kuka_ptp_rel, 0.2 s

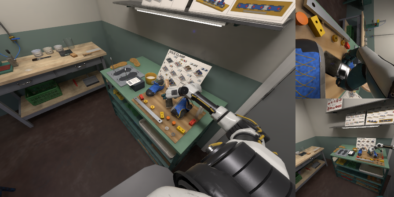R joints 0 57 95 79 -46 -80, 494 -476 88, 54 -26 -80, 45 89 1, 45, tips 16 14 124, 24 73 125, 7 74 125, -10 43 56, -22 42 51. Torso joints 415. Base. Head -30 45. Camera 64 -47 670, 61 -35 -71, -50 -87 0

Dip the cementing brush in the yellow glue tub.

PTP_REL {A1 3.92, A2 0.20, A3 -5.90, A4 4.12, A5 -2.77, A6 -5.71}
GRIP(30.2)
